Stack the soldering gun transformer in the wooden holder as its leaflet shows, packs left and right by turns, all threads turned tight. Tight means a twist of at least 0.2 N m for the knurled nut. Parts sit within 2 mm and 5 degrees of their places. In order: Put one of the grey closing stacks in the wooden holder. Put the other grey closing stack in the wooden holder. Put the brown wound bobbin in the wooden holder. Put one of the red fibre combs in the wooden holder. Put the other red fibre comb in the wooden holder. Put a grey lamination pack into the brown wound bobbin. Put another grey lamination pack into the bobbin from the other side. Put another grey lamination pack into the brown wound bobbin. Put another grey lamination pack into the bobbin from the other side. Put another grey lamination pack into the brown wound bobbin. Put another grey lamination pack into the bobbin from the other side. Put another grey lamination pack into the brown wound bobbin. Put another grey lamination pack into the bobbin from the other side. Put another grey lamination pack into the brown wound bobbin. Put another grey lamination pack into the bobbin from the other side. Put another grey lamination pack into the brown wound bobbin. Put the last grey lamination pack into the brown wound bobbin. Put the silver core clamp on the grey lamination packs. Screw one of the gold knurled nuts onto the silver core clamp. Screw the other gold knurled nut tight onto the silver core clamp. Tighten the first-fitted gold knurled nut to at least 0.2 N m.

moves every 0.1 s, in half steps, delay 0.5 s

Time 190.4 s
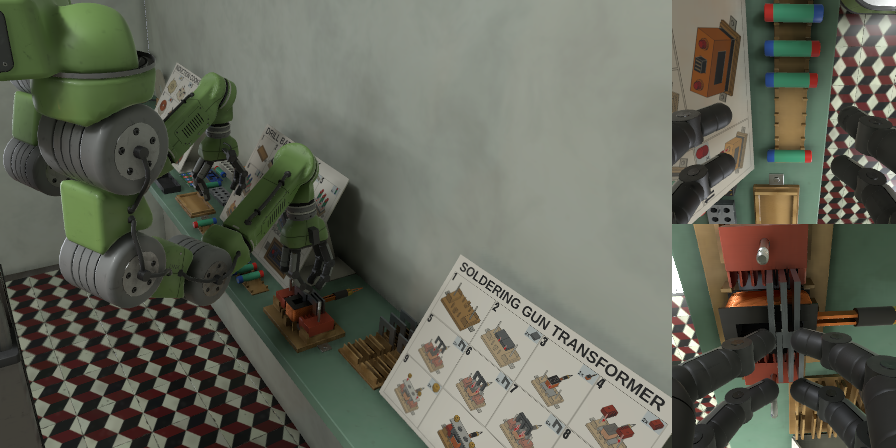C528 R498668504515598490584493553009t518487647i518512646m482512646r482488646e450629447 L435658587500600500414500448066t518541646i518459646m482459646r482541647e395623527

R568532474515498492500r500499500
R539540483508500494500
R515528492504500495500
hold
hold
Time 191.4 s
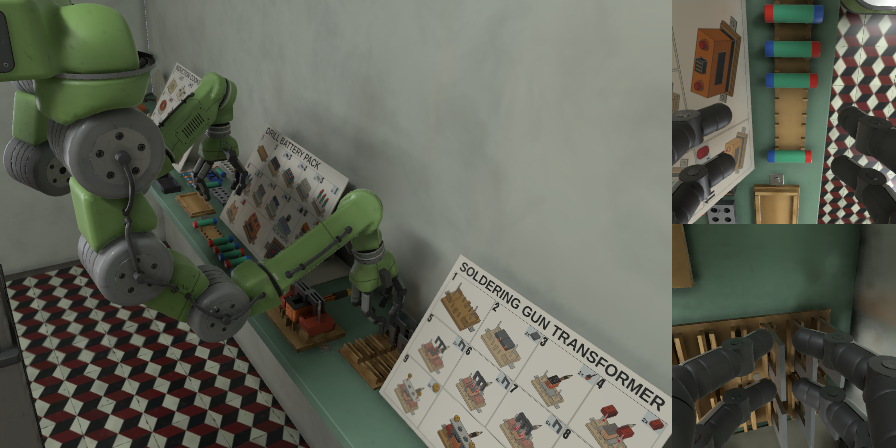C528 R533675493525596515581470550011t518487647i518513646m482513646r482487646e458637438 L435658587500600500414500448066t518541646i518459646m482459646r482541647e395623527

R503530500
R501524498t500503500i500498500m500497500r500502500
R500514500t500506500i500496500m500495500r500504500
R500504500i500496500
Rt500506500i500496500m500495500r500504500
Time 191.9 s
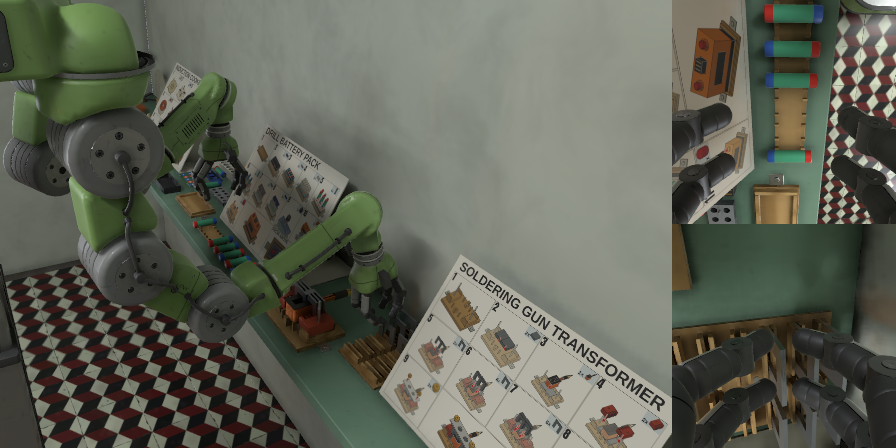C528 R533679493525596516581471550011t518487647i518513646m482513646r482487646e458637438 L435658587500600500414500448066t518541646i518459646m482459646r482541647e395623527

Ri500496500m500495500r500504500
Rt500503500i500496500m500499500r500499500
Ri500497500m500498499r500501499
Rt500509495i500488494m500486493r500513494
Rt500513493i500483491m500481490r500519491
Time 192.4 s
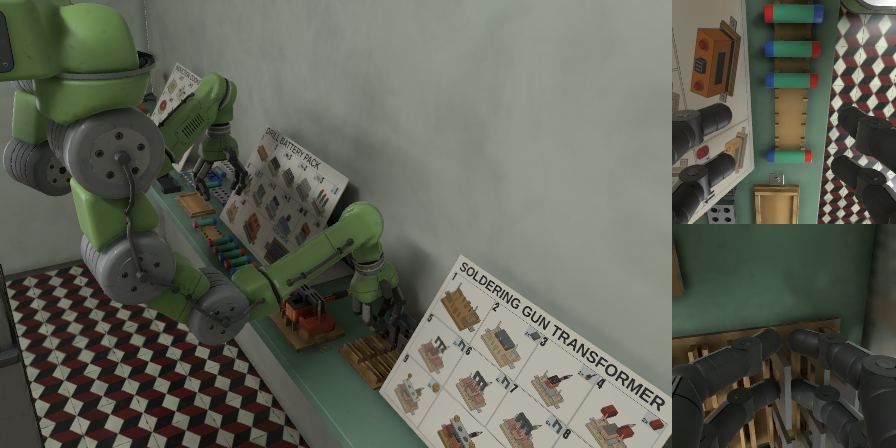C528 R534682494525596516581470550000t518493647i518509646m482509647r482490647e458638438 L435658587500600500414500448066t518541646i518459646m482459646r482541647e395623527

Rt500505497i500494497m500492497r500508497
R498498499499500502500t500503498i500497498m500495498r500505498
R501494498490500515500t500502498
R504490501482500530500i500497498
R507486504477500538500t500503499
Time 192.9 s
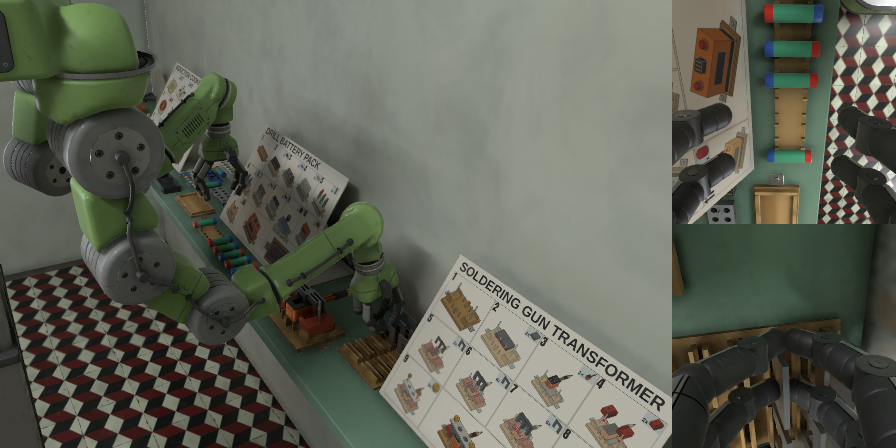C528 R534682494525596516581471550000t518496646i518507646m482506646r482491646e458638438 L435658587500600500414500448066t518541646i518459646m482459646r482541647e395623527

R506480502477500538500t500503499r500506498
R502456501485500524500
R496434499
R484418500e505464507
R472410502
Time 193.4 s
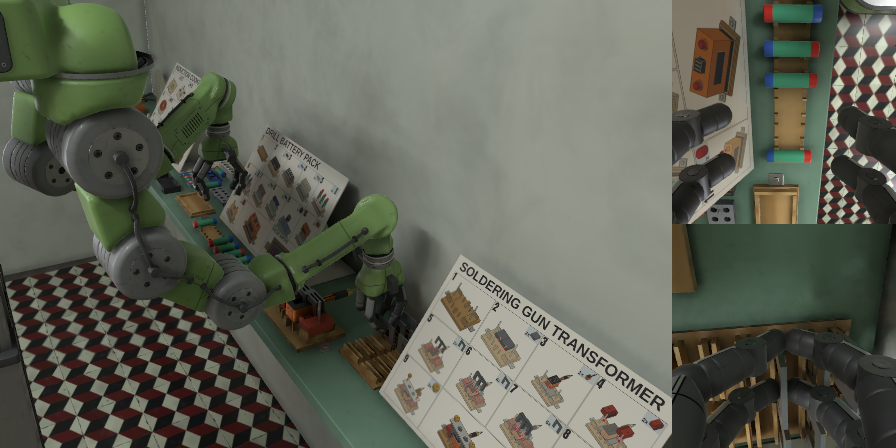C528 R534681494507600504585492553000t518495646i518508646m482507647r482490646e468630446 L435658587500600500414500448066t518541646i518459646m482459646r482541647e395623527

R455418509
R436436516500500500500
R419454520501500498500
R409474522501500498500
R402492521501500498500
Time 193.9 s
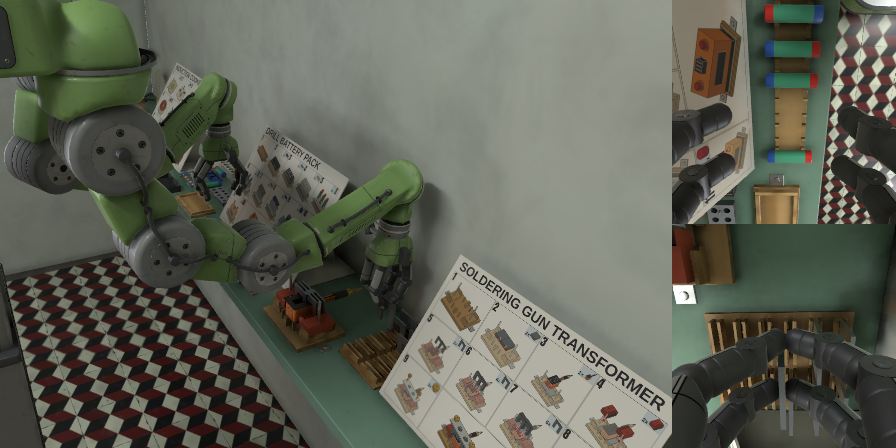C528 R531663494497600498585504553000t518495646i518508646m482507646r482490647e473619450 L435657587500600500414500448066t518541646i518459646m482459646r482541647e395622526

R402502521501500498500
R406518519t500502499
R415530519501500498500
R441542513
R469544505i500497499
